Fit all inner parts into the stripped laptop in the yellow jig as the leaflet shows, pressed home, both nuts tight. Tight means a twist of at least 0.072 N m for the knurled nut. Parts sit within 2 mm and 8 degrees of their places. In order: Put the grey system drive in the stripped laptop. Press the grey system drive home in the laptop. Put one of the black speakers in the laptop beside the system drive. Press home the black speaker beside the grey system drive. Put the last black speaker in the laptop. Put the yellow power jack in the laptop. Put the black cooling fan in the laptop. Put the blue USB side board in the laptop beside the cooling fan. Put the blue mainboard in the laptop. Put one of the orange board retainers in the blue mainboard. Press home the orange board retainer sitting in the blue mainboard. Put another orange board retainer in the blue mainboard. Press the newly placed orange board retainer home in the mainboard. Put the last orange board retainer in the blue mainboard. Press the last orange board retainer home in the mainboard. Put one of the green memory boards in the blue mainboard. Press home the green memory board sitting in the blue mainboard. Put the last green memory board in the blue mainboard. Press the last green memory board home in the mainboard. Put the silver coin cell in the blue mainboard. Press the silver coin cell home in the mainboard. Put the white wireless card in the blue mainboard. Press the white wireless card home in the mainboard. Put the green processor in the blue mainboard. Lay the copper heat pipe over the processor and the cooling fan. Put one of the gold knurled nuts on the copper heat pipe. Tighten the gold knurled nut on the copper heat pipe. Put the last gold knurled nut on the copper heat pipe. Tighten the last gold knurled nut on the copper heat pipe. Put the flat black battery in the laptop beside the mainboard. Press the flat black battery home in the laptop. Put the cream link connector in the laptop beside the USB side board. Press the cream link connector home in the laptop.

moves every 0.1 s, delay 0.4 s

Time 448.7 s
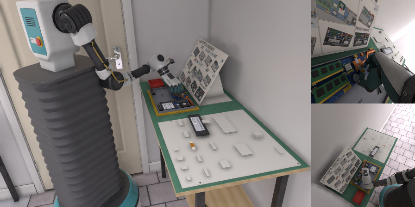C527 R521651573503600498572497430006t518532606i518562607m507543574r490540565l478540558e439607540

R499499500
Rl501499501
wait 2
R499499500500479500500
R500499500500458500500
R499499498500450500500
R499497498500449499500
R500498500500449499500
R500498501501449500500
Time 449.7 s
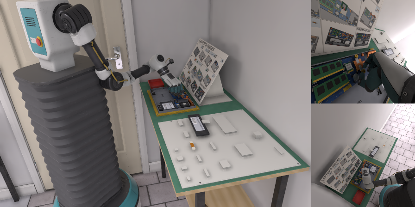C527 R521652573502600499589497454006t518532606i518562607m507543574r490540566l479539560e436610533

R500498501501450500500
R500498501501451500500
R500499501501451500500
R500498501501453500500
R499498501500453500500
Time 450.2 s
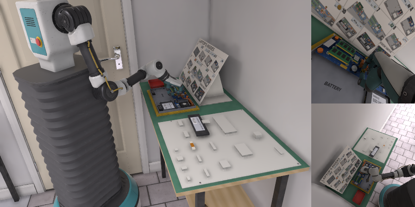C527 R521651573503600501593497535006t518532606i518562607m507543574r490540566l479539560e438610508

R499498502500455500500
R500498502501455500500
R500498502501454501500
R500497501500453501500
R499497502500451501500
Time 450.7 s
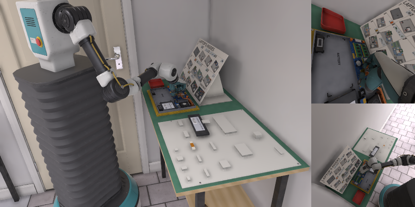C527 R521652573501600502533497594006t518532606i518562607m507543574r490540566l479539560e457600496

R498497502501456501500
R498497502501474501500
Rt500505500i500495500
hold
R498497499500500500500
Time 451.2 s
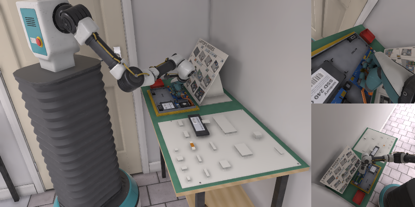C527 R521652574499600503451497587006t518532606i518562607m507543574r490540566l479539560e471594514

Rt500498500i500499500
Rt501504497i501494497m500500499r500500498l500500499
Rt502510493i503489493m500500497r500500497l500500497
Rt502514492i503486492
Rm500500497r500500497l501500497
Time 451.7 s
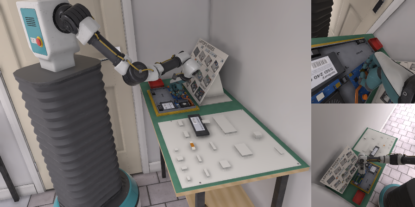C527 R521651574498600503438496578002t517535607i518559608m507543574r490540566l479539560e472593517

Rt502514492m500500497r500500497l501501497
Rt501510495i502491495m500500497
Rt501508496i502492496m500500497r500500497l500500498
Rm500500497r500500497l500500498
R499499500500505500500t501509495i501491495m500500497l500500498
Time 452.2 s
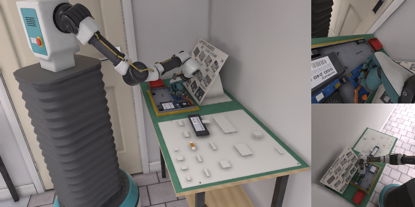C527 R521651574498600503438496578001t517535606i518558608m507543570r490540562l479539556e472593517

R499499499500520500500t501511494i501489494m500500497r500501498l500501498
R499499499500533499500t502512493i502488493
R498499499500539500500t502514492i503487492m500501498r499501499l500501499
R498499499500540500500t502515492i503486492r499501499l500501499
R498499500500540500500i502486491m500501499
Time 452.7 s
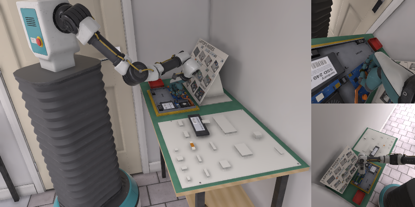C527 R521651574497600503444496582000t518535606i518558608m507543566r491540558l479540553e471594512

R498499500500540500500m500501499r500501499
R498499500500541500500r500501499
R498499501500541499500
R498499501500541499500
R498499501500539500500
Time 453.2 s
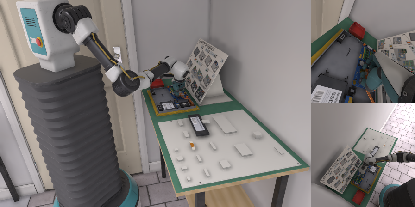C527 R521651573500600503511497599001t516535606i519558608m507544563r490541557l478541551e459598496

R498499502500532500500t505514492r500501500
R498499502500527499500
R498499502500524499500
R498499502500524500500
R498499502500524500500t506514492
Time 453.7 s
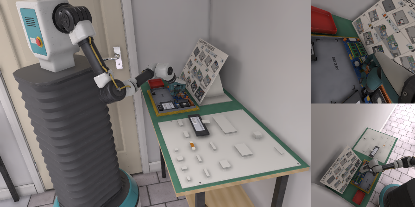C527 R521651573502600502574497568001t515536606i520557608m507545563r490542556l478541551e443607502

R498499503500521500500
R499499503500513500500
R499499503
hold
hold
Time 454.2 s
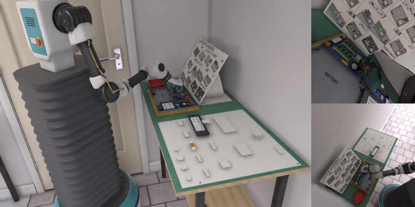C527 R521651572503600501595497530001t515536606i520557608m507545563r490543556l478541551e436611512

R500499501
Rt507515492
hold
hold
R500499501
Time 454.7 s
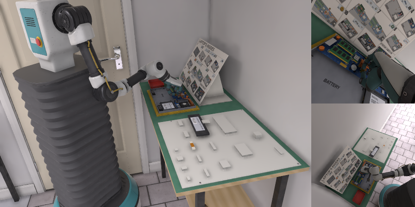C527 R521651572503600501597497523001t515535606i520557608m507545563r490543556l478541551e436611513

hold
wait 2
Rt506513493i501488492
Rt503506497i500495497
Rt500499500i501501500
Rt499497500i502503500
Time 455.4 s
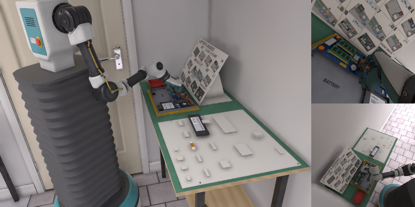C527 R521651572503600501597497523001t516535606i520557608m507545563r490543556l478541551e436611513

Rt499496500i501504500
hold
hold
Rt501500500i499502500m500499505r500499502l500500503
Ri498501500m500499506r500498506l500499503
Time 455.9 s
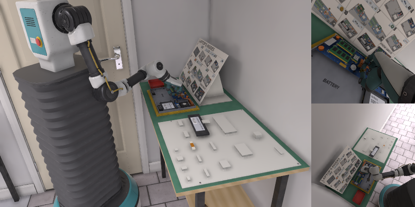C527 R521651572503600501597497523004t516533606i520559607m507545563r490543556l478541551e436611513

Ri498501500m500500506r500499504l501498506
Rm500500506l500499504
Rm500500505r500498503l500500503
Rm500499504r500498504l500500502
hold
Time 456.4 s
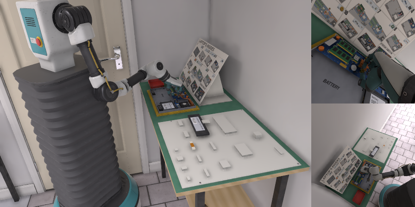C527 R521651572503600501597497523007t517531606i519562608m507544567r490541560l478541554e436611513

Rm500500501
Rr500501501l500500501
Rr500501501
hold
Rr500500501l501499501
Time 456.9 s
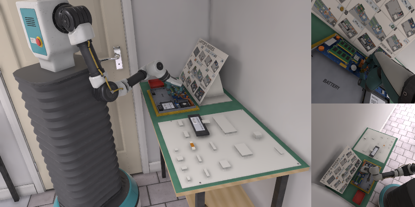C527 R521651572503600501597497523007t517531606i518562608m507544574r490540565l478540559e436611513

hold
hold
R499499501
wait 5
R499498502500479500500
R499498503500458500500
R500498502500451499500
R500498501500451499500
R499498501500453500500
R499498501501454500500
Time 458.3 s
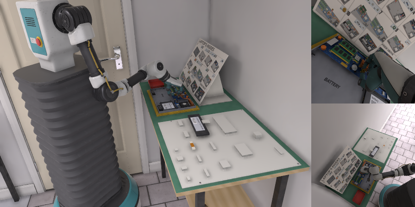C527 R521651573503600502591497542007t517531606i518562608m507544574r490540566l479539560e440609506

R500498502501454500500
R500497502500454500500
R500497502500453500500
R499497502501460501500
R499497501501478501500
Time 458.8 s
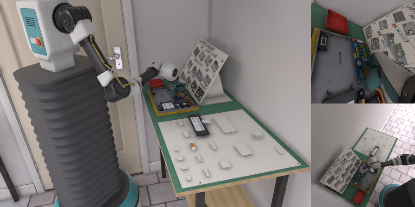C527 R521652573502600503527497596007t517531606i518562608m507544574r490540566l479539560e458599496

Rt500505500i500495500
hold
hold
Rt501498500i501495500
Rt501500499i500498499
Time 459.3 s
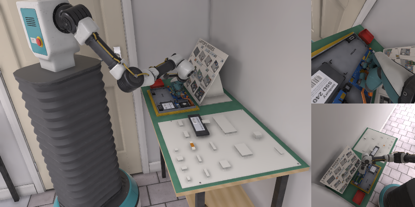C527 R521651574499600504466496594007t517531606i518562608m507544574r490540566l479539560e468595506

Rt502507496i502493496m500500498r500500498l500500498
Rt502514492i502489492m500500497r500500497
Rt501512494i502491494m500500497l501500497
Rt501513494i502489494m500500497r500500497
Ri502488494m500500497r500500497l501500497
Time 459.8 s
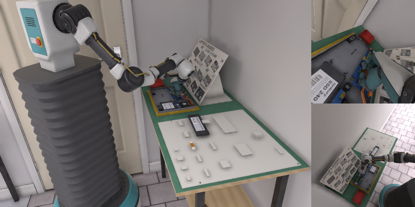C527 R521651574499600504466496594003t517533607i518557608m507544574r490540566l479539560e468595506

Rt502514493i503488493m500500497r500500497
Rt502515492i503486492m500500497r500500497l500500498
Rm500500497r500500497l500500498
Rt502516491i503485491m500500497l500501498
R499500500500507500500
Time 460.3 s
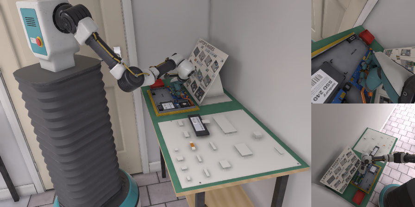C527 R521651574499600504466496594001t517534606i519557608m507544569r490540562l479539556e468595506

R499500500500522500500m500501498r499501498l500501498
R499500499500533500500
R499500499500537500500
R499500500500538500500t504516491m500500499r500502499l500501499
R498500500500539500500
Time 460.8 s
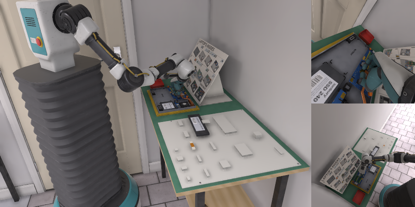C527 R521651574499600504474496597001t516534607i519556608m507544565r491540558l479540553e466596502

R498500500500536500500
R498500500500530500500
R498500500500526500500
R498500500500524500500
R498500501500524500500
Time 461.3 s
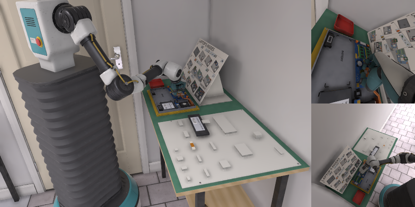C527 R521651574501600504540496591001t514535607i520556608m507545563r490542556l478541551e452602496

R498500501499524500500t506516491r500501499l500501500
R498500501499520500500
R498500501500511500500
hold
hold
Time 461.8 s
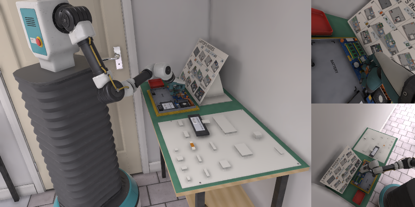C527 R521651573503600503577496564001t514535607i520557608m507545563r490542556l478541551e442608503

Rt506513493i501488493
Rt502505498i500495498
Rt499499500i499501500
Rt498497500i496504500
Rt500495501i499505500
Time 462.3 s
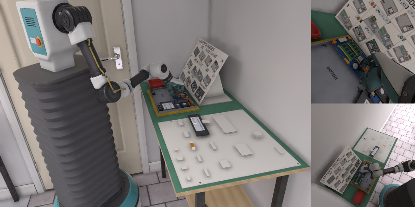C527 R521651573503600502585496553001t514535607i520557608m507545563r490543556l478542551e440609505

Rt500495500
Rt501499500i499504500m500499503r500499502l500499502
Rt503501500m500499507r500499503l500499503
Rt503501500m500498507r500498507l501498506
Ri499500500m499500506r500500505l500499503
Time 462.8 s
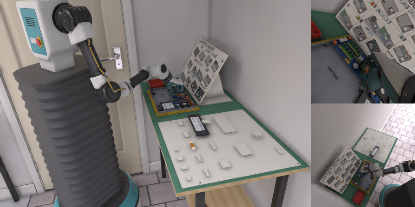C527 R521651573503600502585496552006t514531607i520560608m507545563r490543556l478542551e440609505

Rm499500505r500499503l501498504
Rt501500500r500500502l501499503
Rr500500502l501499503
Rr500500502
Rr500500502l500500501
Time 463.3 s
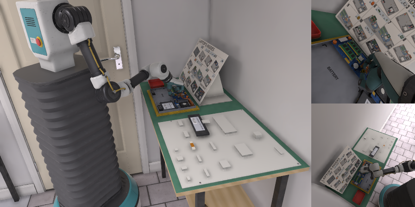C527 R521651573503600502585496552007t516531607i518563608m506543571r490541562l478540556e440609505

hold
hold
Rr500499501
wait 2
R499492500
R500484500
R504475496499501500500
R509470491499502501500
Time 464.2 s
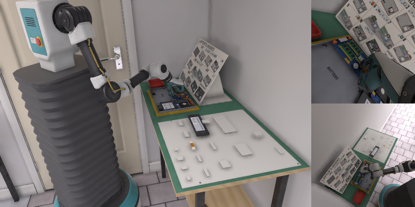C527 R521651573503600502585496552007t517531607i518563608m506543574r490540566l479539559e440609505

R515476485499503502500
R518487482499503502500
R515494485499503502500
R510497490
R504498496500501500500
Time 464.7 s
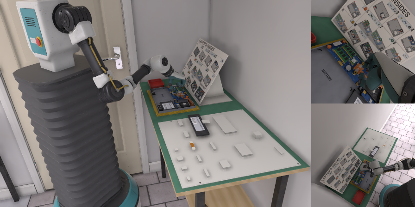C527 R525640569502600501587498550007t517531607i518563608m506543574r490540566l479539559e447605500

hold
hold
hold
hold
Rt501497504i499504506m500500505
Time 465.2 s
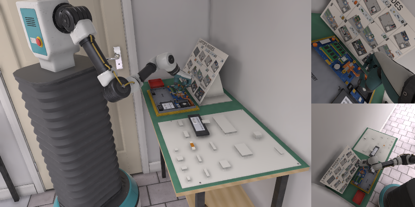C527 R530639565500600501588500547007t517531607i518563608m506543574r490540566l479539559e453602496

Rt501486514i498517515m499504522
R499499501t501470517i503532516m499527543
Rt499465512i505535509m499552545
Rt499472504i505524502m501553529
Rt497485499i504511499m501540509
Rt498493498i503503499m501519500
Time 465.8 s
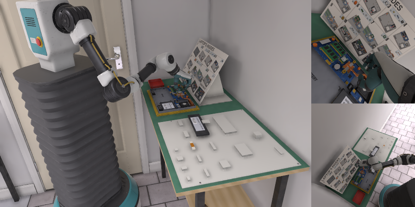C527 R530639565500600501588500547031t518518620i517581623m505547597r490540566l479539559e452602496

Rt498497499
hold
Ri500501500
hold
B496502499
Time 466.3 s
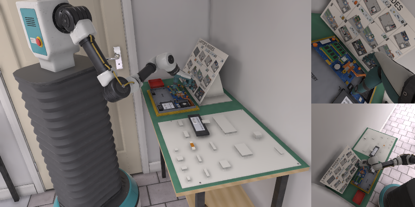C527 R530639565500600501588500547096t516489623i524605624m506605625r490540566l479539559e452602496

B485506495
B471511489
B459516484
B452520482
B451520482
B456518483
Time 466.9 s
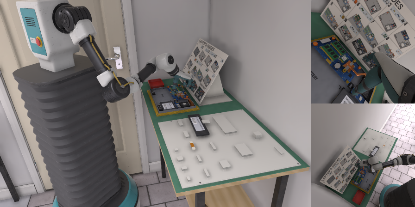C527 R528640562499600500589500546096t515488623i524606624m506606625r490540566l479539559e446602491

B467513487
B482507493
hold
hold
hold
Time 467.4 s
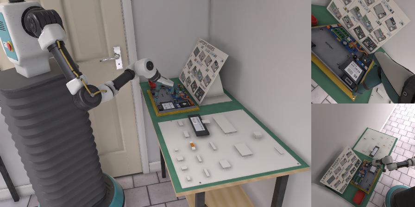C527 R502638539501600501591499541096t515488623i524606624m506606625r490540566l479539559e420602476

hold
hold
hold
hold
hold
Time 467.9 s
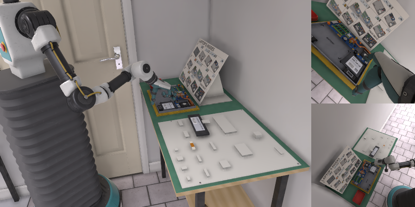C527 R502640538500600500592500540096t515488623i524606624m506606625r490540566l479539559e419602475

hold
hold
hold
hold
hold
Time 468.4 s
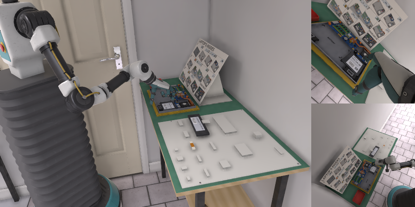C527 R501639538500600501592500540096t515488623i524606624m506606625r490540566l479539559e418602475

R503498495500501500500t500516501i500488501m500488500
R510499488500502500500
R520499476500504500500t500514501i500487500m500488500
R528499465500507500500t500505500i500496500
R536499455500508500500t500502500i500495500m500495500
